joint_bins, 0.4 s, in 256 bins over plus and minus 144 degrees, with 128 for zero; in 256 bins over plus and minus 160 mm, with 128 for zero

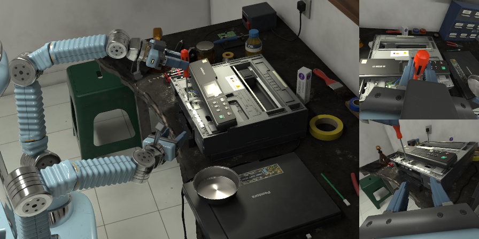R joints -86 5 -70 117 85 31 69, 511 4 164, 57 79 -24, 81 -58 0, 48. L joints 29 -2 43 90 -24 30 7, 592 214 284, 91 -15 -40, -16 -99 0, 24. Torso joints 254. Camera 339 -1365 1298, 11 78 -62, 98 -19 -7

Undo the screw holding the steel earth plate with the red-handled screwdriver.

128 128 128 128 128 128 128 131 129 135 121 117 166 147 81 1 128
